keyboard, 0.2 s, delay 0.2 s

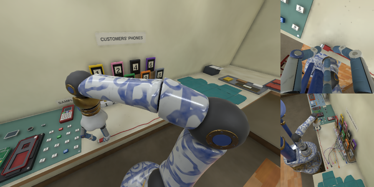R -171 379 229, -3 100 -1, 90 3 44, 35, tips 0 -26 146, 22 13 147, -22 13 147. Base. Head -26 35. Camera 418, 0 57 82, 100 0 0

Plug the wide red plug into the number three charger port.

> d2 f9 w1
